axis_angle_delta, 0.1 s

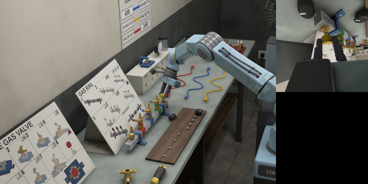R -213 -613 88, 41 -28 -87, 55 83 0, 25. Base. Camera 1588 69 925, -84 -38 -39, -39 92 -5

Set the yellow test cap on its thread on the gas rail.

position: -0.1 0.1 -0.3; gripper: 0.0
base: 0.0 0.0 0.0
